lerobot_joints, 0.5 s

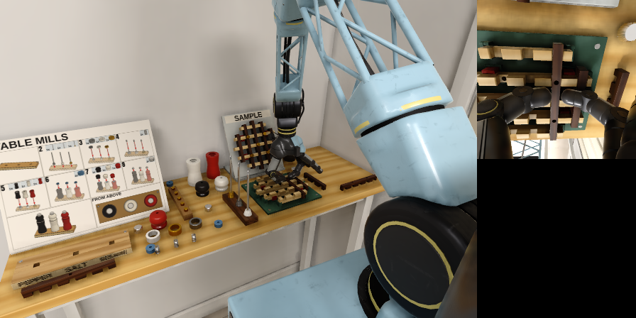R joints -1 40 -19 109 15 32 60, 667 -172 34, 0 -7 -100, 6 -100 7, 12, tips 0 -19 158, 30 122 159, 0 17 160, -30 124 158. Torso joints 524. Base. Camera -73 313 547, 83 -34 -44, -38 -93 -1
{"j1.pos": -0.7, "j2.pos": 40.1, "j3.pos": -18.9, "j4.pos": 109.5, "j5.pos": 15.3, "j6.pos": 32.0, "j7.pos": 59.6, "grip.pos": 8, "thumb_x.pos": 0.0, "thumb_y.pos": -19.1, "thumb_z.pos": 157.6, "index_x.pos": 30.3, "index_y.pos": 122.1, "index_z.pos": 159.4, "middle_x.pos": 0.0, "middle_y.pos": 16.7, "middle_z.pos": 160.4, "ring_x.pos": -30.3, "ring_y.pos": 123.7, "ring_z.pos": 157.8, "t1.pos": 524.2, "forward.pos": 0.0, "left.pos": 0.0, "turn_left.pos": 0.0}

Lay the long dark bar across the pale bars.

{"j1.pos": -3.5, "j2.pos": 34.4, "j3.pos": -21.5, "j4.pos": 110.1, "j5.pos": 13.2, "j6.pos": 37.2, "j7.pos": 61.6, "grip.pos": 9, "thumb_x.pos": 0.0, "thumb_y.pos": -19.0, "thumb_z.pos": 158.3, "index_x.pos": 30.3, "index_y.pos": 125.0, "index_z.pos": 156.6, "middle_x.pos": 0.0, "middle_y.pos": 16.1, "middle_z.pos": 160.3, "ring_x.pos": -30.3, "ring_y.pos": 124.9, "ring_z.pos": 156.6, "t1.pos": 524.3, "forward.pos": 0.0, "left.pos": 0.0, "turn_left.pos": 0.0}
